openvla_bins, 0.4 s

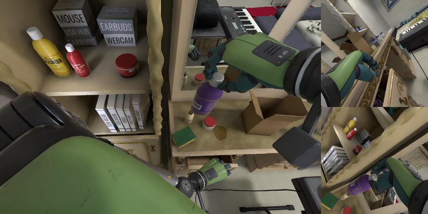R 119 -59 312, -9 14 99, -60 -80 6, 19, tips 15 29 124, 23 61 125, 5 64 125, -10 43 56, -22 42 51. L 264 273 635, 53 21 82, -75 58 33, 4, tips 15 -37 124, 24 -57 126, 6 -56 126, -10 -40 66, -21 -39 60. Camera 1438, 0 -54 -84

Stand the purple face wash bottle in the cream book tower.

64 137 110 120 92 85 10 128 128 128 128 128 128 128 128 128 128 128 128 128 128 128 128 128 128 128 128 128 11 128 128 128 128 128 128 128 128 128 128 128 128 128 128 128
